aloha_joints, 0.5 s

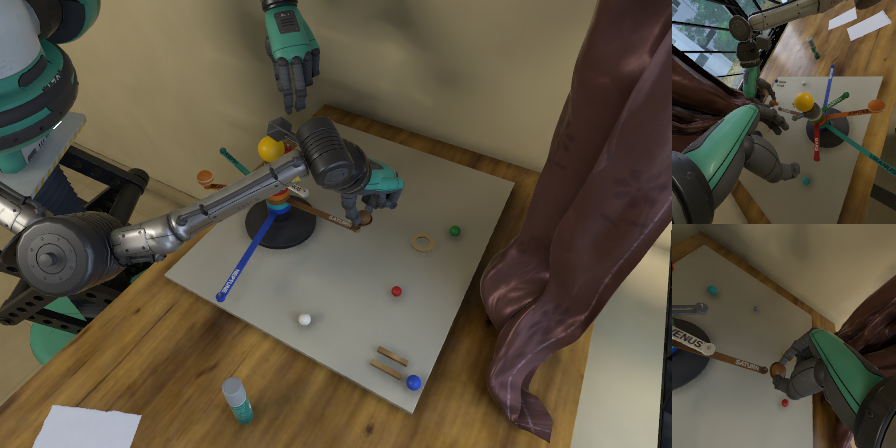R joints 70 27 -32 67 64 -80 -30, 669 -176 132, 0 1 -100, 65 76 0, 9, tips 15 30 124, 15 63 125, 6 45 64, -10 42 58, -22 42 52. L joints 127 35 -109 94 121 -50 -17, 536 15 231, -1 0 -100, -38 93 0, 56, tips 15 -11 124, 24 -82 126, 6 -82 125, -10 -40 66, -22 -39 60. Torso joints 189. Base. Camera 631 -669 641, -1 68 -74, 100 1 0
[2.214, 0.617, -1.905, 1.646, 2.113, -0.868, -0.303, 0.58, 0.015, -0.011, 0.124, 0.024, -0.082, 0.126, 0.006, -0.082, 0.125, -0.010, -0.040, 0.066, -0.022, -0.039, 0.060, 1.218, 0.464, -0.563, 1.176, 1.122, -1.396, -0.528, 0.09, 0.015, 0.030, 0.124, 0.015, 0.063, 0.125, 0.006, 0.045, 0.064, -0.010, 0.042, 0.058, -0.022, 0.042, 0.052, 0.189, 0.000, 0.000, 0.000]

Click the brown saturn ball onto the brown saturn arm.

[2.356, 0.335, -2.021, 1.655, 1.983, -0.701, 0.234, 0.58, 0.015, -0.012, 0.124, 0.024, -0.082, 0.126, 0.006, -0.082, 0.125, -0.010, -0.040, 0.066, -0.021, -0.040, 0.060, 1.214, 0.461, -0.566, 1.172, 1.121, -1.392, -0.530, 0.00, 0.015, 0.037, 0.122, 0.016, 0.056, 0.123, 0.006, 0.045, 0.064, -0.010, 0.041, 0.058, -0.021, 0.041, 0.053, 0.191, 0.000, 0.000, 0.000]
